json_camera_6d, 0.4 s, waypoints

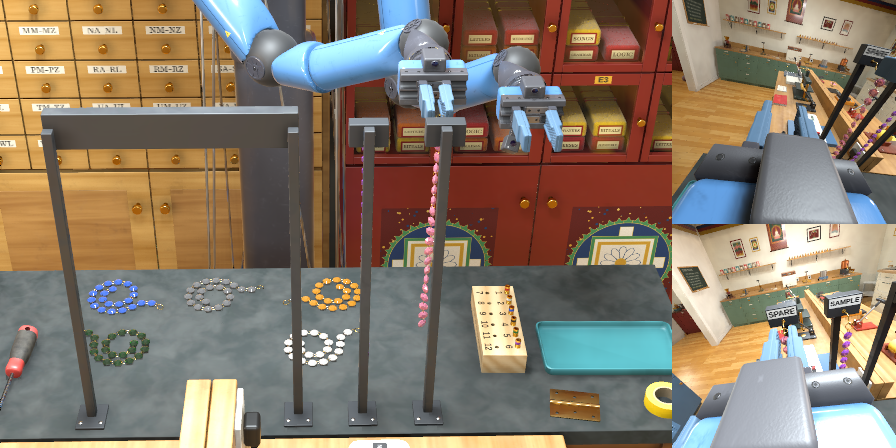R 140 -148 1520, 3 57 -82, -100 1 -3, 13. L 298 -122 1620, 3 57 -82, -100 1 -3, 34. Base. Camera 1213, 1 -82 -57
{"right": {"position": [0.140, -0.148, 1.520], "rotation": [0.007, -0.825, -0.565, -1.000, 0.009, -0.026], "gripper": 0.013}, "left": {"position": [0.298, -0.122, 1.620], "rotation": [0.006, -0.824, -0.567, -1.000, 0.011, -0.026], "gripper": 0.034}, "base": [0.000, 0.000, 0.000]}

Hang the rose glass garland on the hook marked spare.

{"right": {"position": [0.140, -0.129, 1.523], "rotation": [0.006, -0.825, -0.565, -1.000, 0.009, -0.025], "gripper": 0.011}, "left": {"position": [0.297, -0.122, 1.620], "rotation": [0.006, -0.824, -0.567, -1.000, 0.011, -0.026], "gripper": 0.034}, "base": [0.000, 0.000, 0.000]}
